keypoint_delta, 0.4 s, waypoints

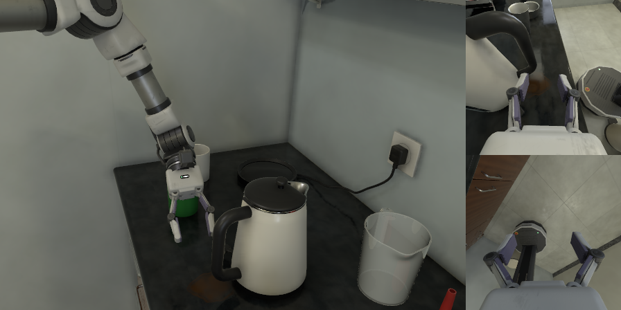R -127 350 -223, 0 100 0, -39 0 -92, 96. L -62 482 630, 25 55 -80, -97 7 -25, 54. Camera 594, 1 44 90, 100 -3 0

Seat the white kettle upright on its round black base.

R500500500500500500500500500 L497511494550492498535502535
